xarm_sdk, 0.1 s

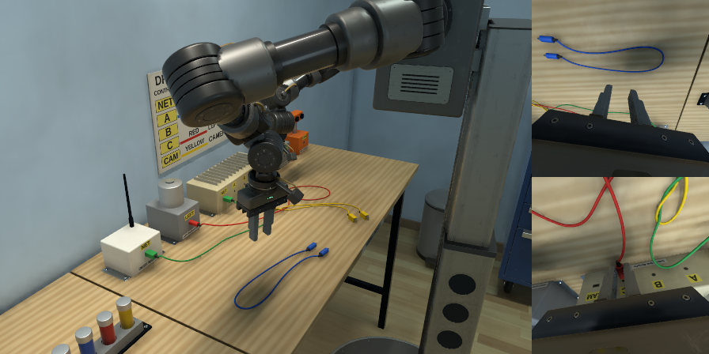R 511 -149 55, 29 -4 -96, 15 99 0, 13. L 343 289 133, 9 -5 -99, 48 88 0, 30. Base. Camera 12 1101 681, 33 -84 -42, -93 -36 0
right.set_servo_cartesian([510.6, -148.9, 55.3, 179.9, 17.2, 171.2])
right.set_gripper_position(99)
left.set_servo_cartesian([342.6, 288.8, 133.3, -179.9, 5.8, 151.4])
left.set_gripper_position(229)
base.move(0.0, 0.0, 0.0)

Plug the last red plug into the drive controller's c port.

right.set_servo_cartesian([516.5, -149.8, 55.2, 179.9, 17.2, 171.1])
right.set_gripper_position(0)
left.set_servo_cartesian([342.5, 288.9, 133.3, -179.9, 5.8, 151.4])
base.move(0.2, 0.0, 0.0)
